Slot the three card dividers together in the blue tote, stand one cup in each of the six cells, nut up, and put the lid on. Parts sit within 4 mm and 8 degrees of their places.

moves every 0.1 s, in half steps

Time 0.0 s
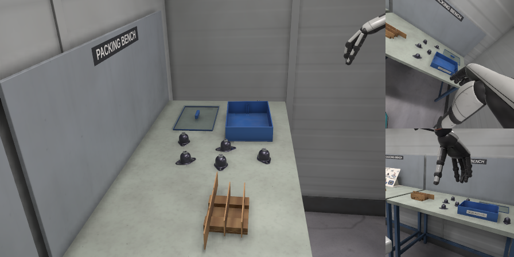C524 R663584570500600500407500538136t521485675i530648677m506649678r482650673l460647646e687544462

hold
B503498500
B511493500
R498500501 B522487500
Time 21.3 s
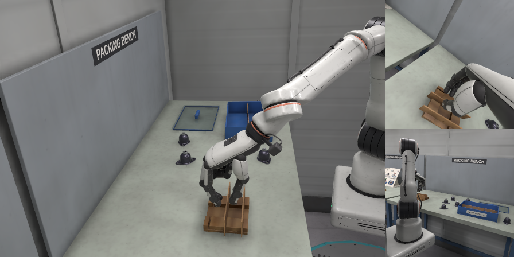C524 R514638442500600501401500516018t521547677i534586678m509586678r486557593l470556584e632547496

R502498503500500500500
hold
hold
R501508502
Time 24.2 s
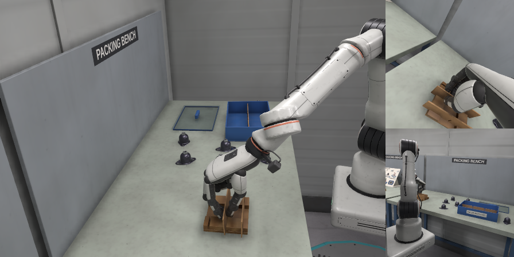C524 R514649442500600501401500516000t521557676i533577677m509577678r486560580l469559573e629547494

R501480502r500502499
R502460506
R508444527500506500500
R511446552500516500500
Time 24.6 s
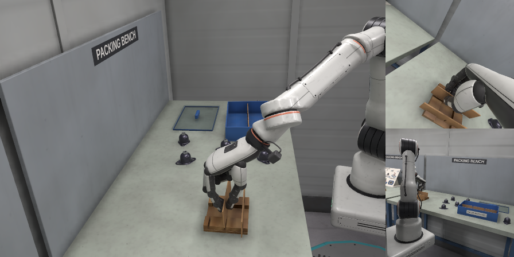C524 R515642444500600501402500518000t521557676i533577677m509577678r486561580l469559572e632547496

R515456576500522500500
R519470598502528499500
R520480607504530499500
R520484610504532499500
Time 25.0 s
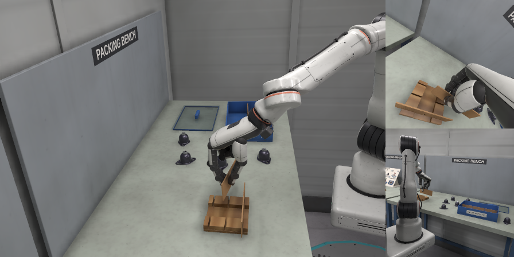C524 R518635464500600501407499537000t521557676i533577677m509576678r486561580l469559572e640545502

R521488612504532499500
R521490612504532499500
R521488612504532499500
R521490612504532499500
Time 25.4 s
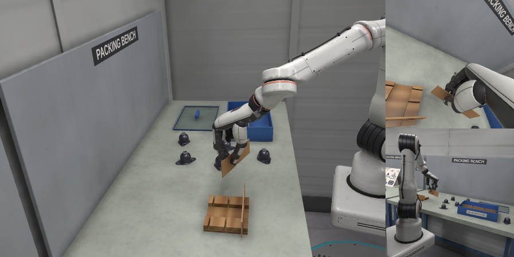C524 R522632487500600502418499558000t521557676i533577677m509576678r486561580l469559572e647544506

R521492612506532498500
R519494613506532498500
R520494610506532498500
R521494612506532498500
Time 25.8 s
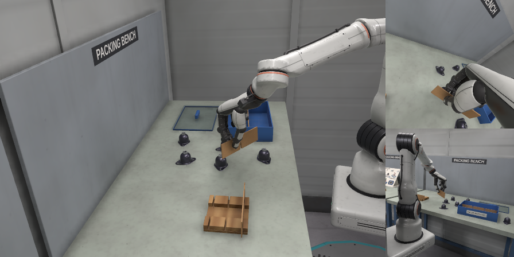C524 R527631511501600503434498575000t521557676i533577677m509576678r486561580l469559572e651544507

R521494614506532498500
R519496613506532498500
R520496610506532498500t501516495l500501500
R519496613506534498500
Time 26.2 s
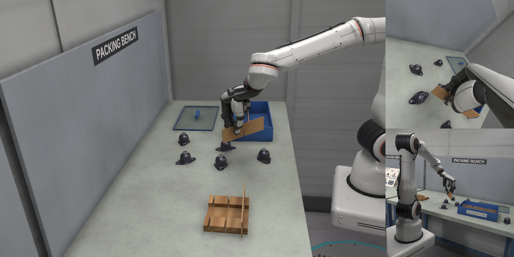C524 R531630535503600505453497588000t521557676i533577677m509577678r486561580l469559572e650544507

R521498614504534499500
R521500612506532498500
R521498614506532498500
R519498613506532498500
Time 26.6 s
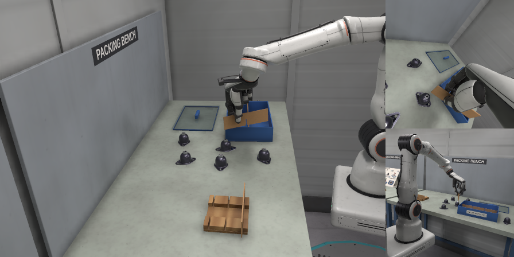C524 R535629560506600505476496597000t521558676i533577677m509577678r486561580l469560572e644544508

R520500610506532498500
R520504610506532498500
R517506607505530496500
R517508597503528498500
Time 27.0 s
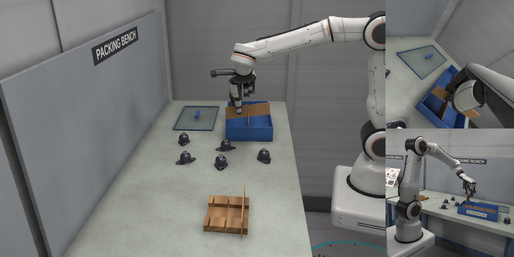C524 R540630583508600505500495600000t521558676i533577677m509577678r486561580l469560572e635546512

R514508572504520499500
R510508543504512499500
R504504519
hold
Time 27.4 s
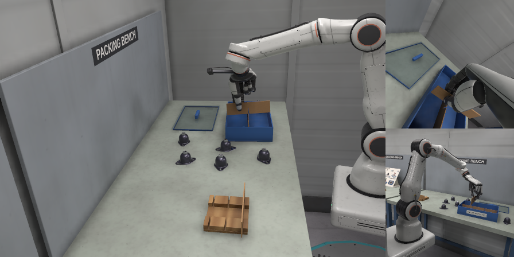C524 R542631594509599505510494599000t521558676i533577677m509577678r486561580l469560572e630547516

hold
R502500499
hold
hold
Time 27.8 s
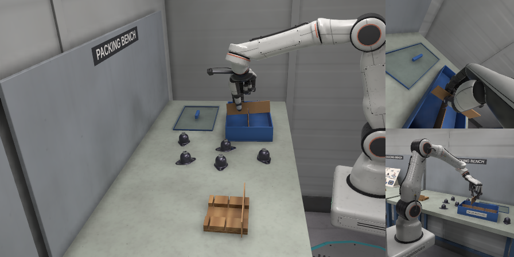C524 R541632594510599506510493599000t521558676i533577677m509577678r486561580l469560572e630547516

hold
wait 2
R503510498
R505518496503498500500
R502520499
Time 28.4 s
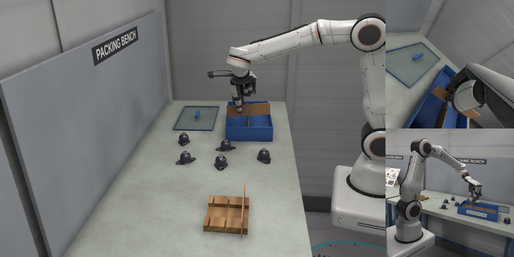C524 R542634593510599507509492599000t521558676i533577677m509577678r486561580l469560572e630547515

R496514501
R496510501498500501500
R500506500500500503500
R504506499500500507500
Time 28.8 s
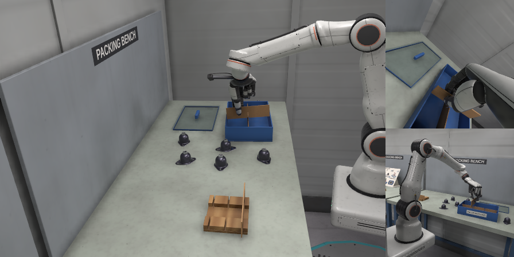C524 R541636594508599507509493599000t521558676i533577677m509577678r486561580l469560572e629547516

R506508498501500512500
R507512500502500509500
R507516500502500506500
R503522500
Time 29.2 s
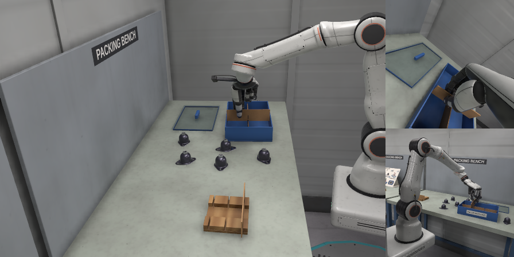C524 R542640594502600508510492599000t521558676i533577677m509577678r486561580l469560572e632546515

R502526499
R502530499
R502532499
R503530500
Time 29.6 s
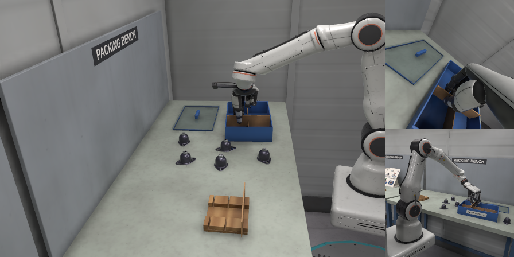C524 R542647593502600508510492599000t521558676i533577677m509577678r486561580l469560572e630547516

R503524500
R502516499
R502510499
hold
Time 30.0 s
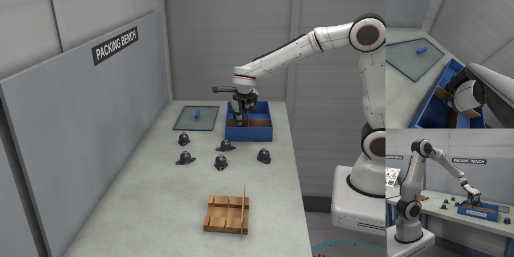C524 R542650593502600508510492599000t521558676i533577677m509577678r486561580l469560572e629547516

R501502502
hold
hold
R502496499t501512496i499494498m500493497
Rt500504499i500498500m500498499
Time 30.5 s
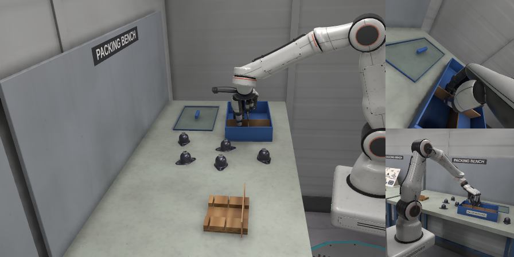C524 R542651594502600508510492599000t521558676i533577677m509577678r486561580l469560572e629547516

R502496499t500499500i500501500m500501500
Rt500499500i500501500
Rt500499500i500502500m500502500
Rt500498500i500503500m500502500
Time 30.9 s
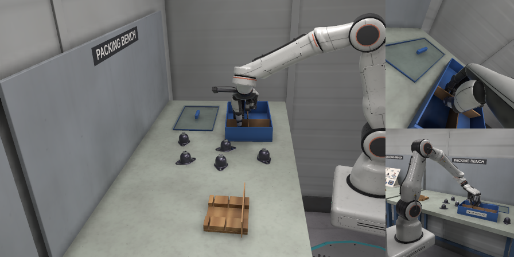C524 R542650593502600508510492599002t521555677i534579678m509579678r486561580l469560572e629547516

Rt500494500i500506500m500505500r500499502l500499502
Rt500494500m500505500r500500505l500500504
Ri500502500r500497508l500498505
R502500499r500499504l501497508
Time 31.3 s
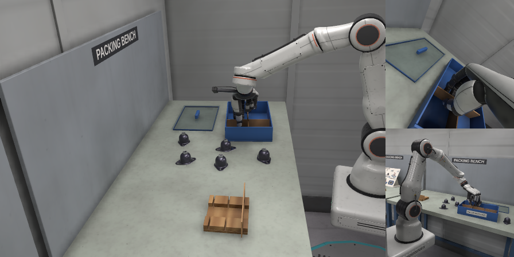C524 R542650593502600508510492599014t521549677i534584678m509584678r486560585l468559576e629547516

Rr500496506l501498505
Rr500497505
Ri500501500l501500502
Rr500500503
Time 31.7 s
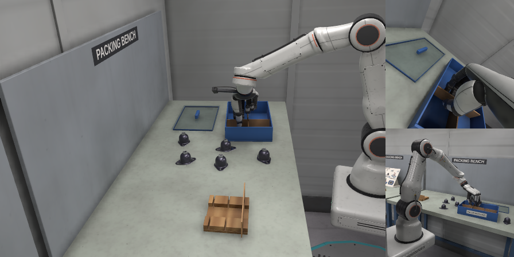C524 R542650593502600508510492599014t521549677i534584678m509584678r486556591l469557582e629547516

R502482499r500501502l501500502
R502456499l500499502
R502432496498498501500t500498500i500501500m500501500
R502418489498496501500
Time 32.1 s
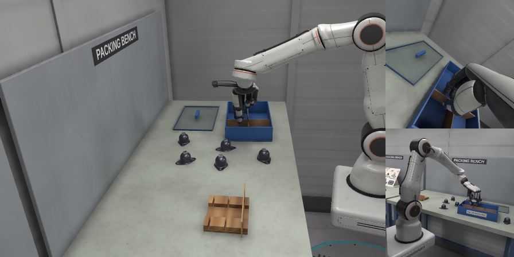C524 R542642593502600507509492599015t521549677i534585678m509585678r486557594l469556584e632546515

R499426466498490501500l501500500
R496452431499482498500
R492476406499474498500
R489488396497470500500
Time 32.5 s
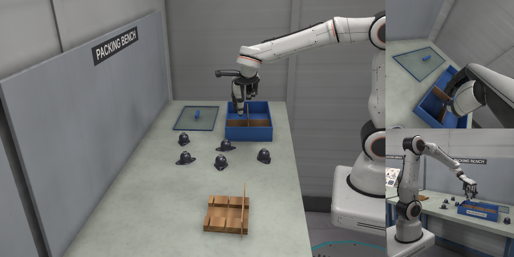C524 R540631580501600508496493600017t521547677i534585678m509585678r486557594l470556584e641545510

R491494397497470500500
R491496394496470501500
R491498394496470501500
R490500393496470501500
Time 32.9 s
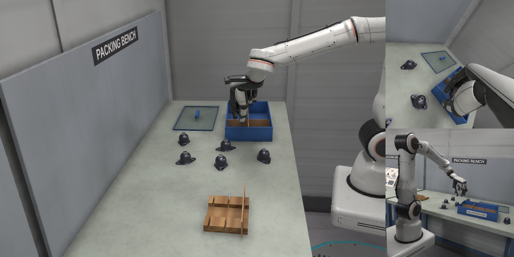C524 R538630557499600507474493596017t521547677i534585678m509585678r486557594l470556584e652544507

R490502393494470499500
R489502396496470498500
R489502396494470499500
R491504394494470499500
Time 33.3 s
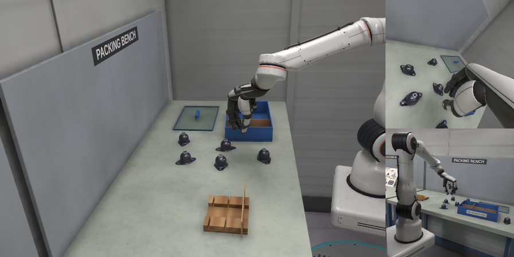C524 R535630534499600506453494588017t521547677i534585678m509585678r486557594l470556584e657545507

R491504394494470499500
R490504393494468499500
R488504394494468499500
R489506396494470499500
